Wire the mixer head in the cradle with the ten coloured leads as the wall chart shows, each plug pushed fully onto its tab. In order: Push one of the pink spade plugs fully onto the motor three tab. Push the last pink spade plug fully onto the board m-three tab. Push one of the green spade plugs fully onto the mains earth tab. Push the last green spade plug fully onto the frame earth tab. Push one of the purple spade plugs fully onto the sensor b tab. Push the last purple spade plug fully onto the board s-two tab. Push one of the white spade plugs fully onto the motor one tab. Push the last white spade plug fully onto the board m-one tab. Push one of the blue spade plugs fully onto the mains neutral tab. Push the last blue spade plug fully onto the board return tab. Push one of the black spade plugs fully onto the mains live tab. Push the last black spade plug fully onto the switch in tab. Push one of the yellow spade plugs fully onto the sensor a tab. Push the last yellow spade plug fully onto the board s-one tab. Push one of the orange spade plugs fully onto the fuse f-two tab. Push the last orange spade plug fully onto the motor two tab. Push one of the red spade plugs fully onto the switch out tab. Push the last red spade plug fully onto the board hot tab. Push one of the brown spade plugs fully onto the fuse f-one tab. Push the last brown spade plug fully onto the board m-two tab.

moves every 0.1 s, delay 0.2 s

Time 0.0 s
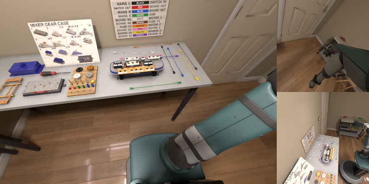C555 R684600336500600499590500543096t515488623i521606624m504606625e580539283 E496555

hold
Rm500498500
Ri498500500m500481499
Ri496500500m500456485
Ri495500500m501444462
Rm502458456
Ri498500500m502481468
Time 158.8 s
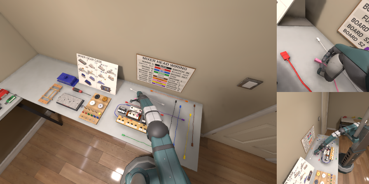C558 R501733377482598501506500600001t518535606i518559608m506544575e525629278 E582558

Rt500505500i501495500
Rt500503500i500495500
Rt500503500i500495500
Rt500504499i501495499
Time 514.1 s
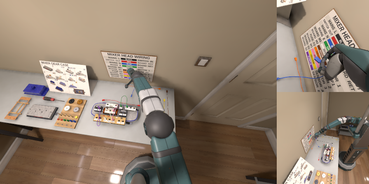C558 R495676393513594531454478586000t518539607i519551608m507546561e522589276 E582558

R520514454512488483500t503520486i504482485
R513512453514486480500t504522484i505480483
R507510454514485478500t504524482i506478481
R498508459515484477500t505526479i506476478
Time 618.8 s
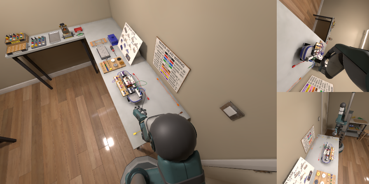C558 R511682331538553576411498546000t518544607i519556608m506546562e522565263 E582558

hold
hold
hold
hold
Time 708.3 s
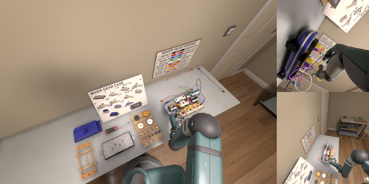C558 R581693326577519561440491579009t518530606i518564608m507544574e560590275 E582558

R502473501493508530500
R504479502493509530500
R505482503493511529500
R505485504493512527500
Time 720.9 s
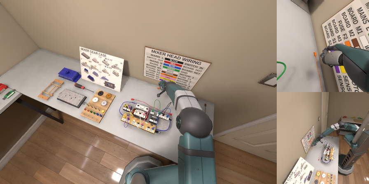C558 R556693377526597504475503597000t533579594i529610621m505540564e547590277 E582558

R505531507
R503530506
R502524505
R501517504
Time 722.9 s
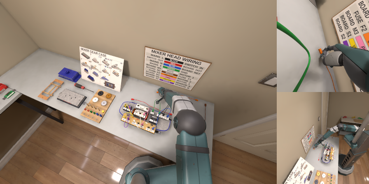C558 R556708371526596504475503597000t533578594i529609621m505540564e547595279 E582558

R499475497500501501500
R499475496
R499478495
R499481495500501501500
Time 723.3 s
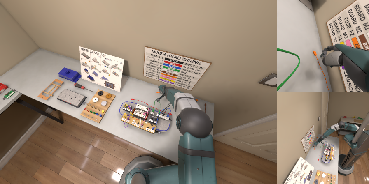C558 R556697371526597504476502597000t533578594i529610621m505540564e547586276 E582558

R499484497
R499486498
R499490498500500500500
R500493498
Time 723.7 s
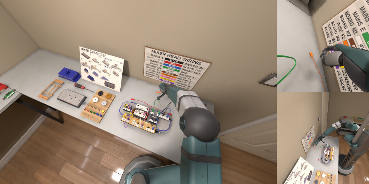C558 R555689369525597504477502597000t533578594i529609621m505540564e546579273 E582558

R500497499
hold
hold
Rt500499502
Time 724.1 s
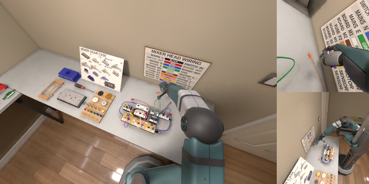C558 R555686369525597504477502597000t533578594i529609621m505540564e546576272 E582558

Rt499485515i496499501m500500502
Rt493456531i491498502m501501505
Rt489428528i490497502m501502507
Rt485427514i491496501m501501506
Rt488448500m500503506
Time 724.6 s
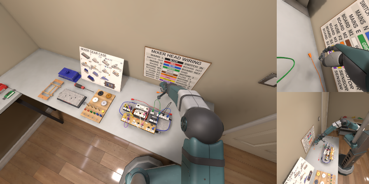C558 R555686369525597504477502597000t532564610i525609622m506540566e546577272 E582558

Rt492473496m500502504
Ri499500500
hold
hold
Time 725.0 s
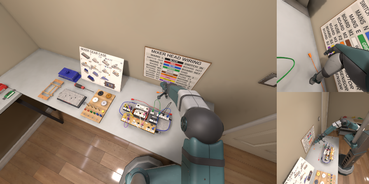C558 R555686369525597504477502597068t517491624i516605623m506543573e546577272 E582558

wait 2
R500500500t500501500i500498501
R500503502501504503500t500512501i500483499
R501506506501508506500t500515501i500482497
R502511510501513510500t500514499i500485494
R502515512501517513500t500511493i501487484
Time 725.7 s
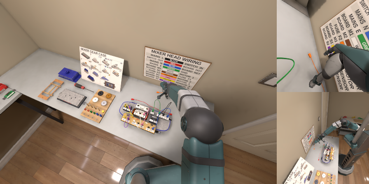C558 R555686369523597504479501598066t515491624i515600625m506544574e546577273 E582558

R502517514502520515500t501513485i501489487
R502518515502521516500t500511484i501490490
R502517514502520515500t501511488i501491497
R502515512502517513500t500511495i501488500
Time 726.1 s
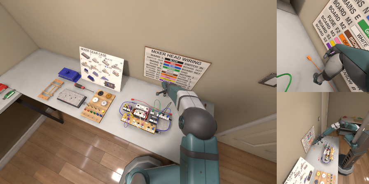C558 R555692374506600502503498600036t516510618i516578610m506544574e548585276 E582558

R502512510502514511500t501511498i501488500
R501510508502511509500t501510500i501493500
R501507505501508506500i501495500
R501505503501506504500t501504500i501497500
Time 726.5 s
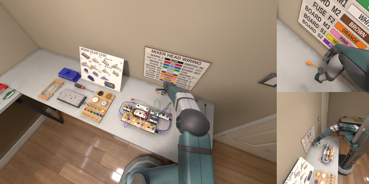C558 R555699380487599505529499596016t517523606i517565608m506544574e549594278 E582558

Rt500506500i500497500
R500501500500501501500t500502498i501493497m500500499
Rt500500499i500499500m499500500
Rt500501499i500498499m499500500
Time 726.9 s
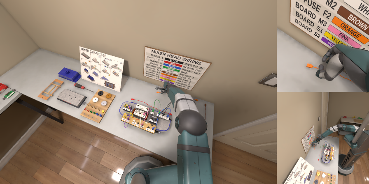C558 R555701381481598508538500593006t518531607i519560608m506544574e549598279 E582558

R500501500t501511495i501492495m500500498
R499506501t500502500i500499500m501500500
R497512501t500500502i499504502
R496518502500499500500m500500502
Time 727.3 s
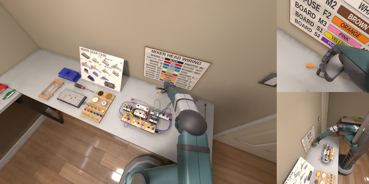C558 R555701382481598508538500592000t518535605i519556606m506543573e549598279 E582558

R495521502
R497520502
R498518501
R500514500
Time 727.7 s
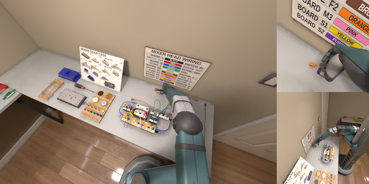C558 R553708382481598507537501593001t518535607i518559608m506543574e549605280 E582558

R500509500
R498504501501499500500
R496502500
R496501500
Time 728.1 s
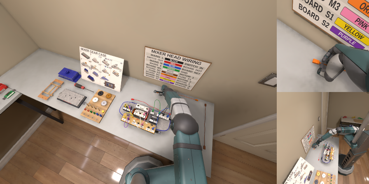C558 R553715383480598507537501593001t518535607i518559608m506543574e548611280 E582558

R496500500t500499500
hold
hold
R501500500
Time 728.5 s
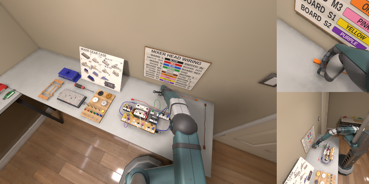C558 R551715383480598508536500593001t518535606i518559608m506543574e548611281 E582558

R502501500t500505500i501495500
hold
Ri501495500
Ri500495500
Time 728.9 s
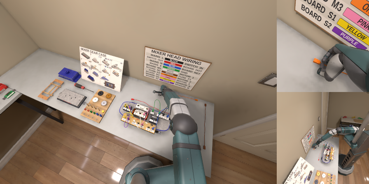C558 R552715383480598508536500593000t518537606i519557608m506543574e548611281 E582558

Ri500495500
Rt500502500
Rt500504500i501495499
Ri501495498
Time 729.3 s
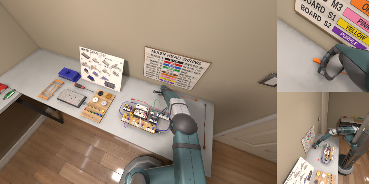C558 R552715383480598508536500593000t518539606i519553608m506543574e548611281 E582558

Rt500505497i501494496m500500499
Rt502515490i503485489m500500497
Rt504524481i506477480
Rt504526479i506475478m500500497
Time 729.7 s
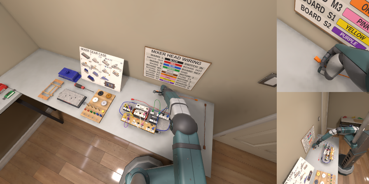C558 R552715383480598508536500593000t518540607i519552609m506543574e548611281 E582558

Rt504524481i506477480m500500497
Rt504524481m500500497
Rt504525480i506476479m500500497
Rm500500497
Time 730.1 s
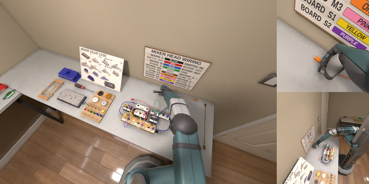C558 R552715383480598508536500593000t518541606i519551608m506543570e548611281 E582558

Ri506476478m500500497
Rt504526479m500500497
R500500500m500500497
R500494500
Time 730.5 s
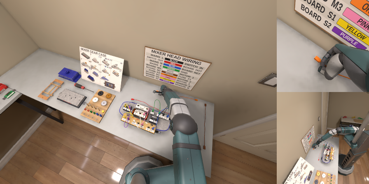C558 R552715383480598508536500593000t518541606i519551608m507544566e548611281 E582558

R500487499m500501498
R501478499t504524481i506477479
R502474499t503521484i505479482m500501498
R504474499500501500500t502518488i504482486m500501498
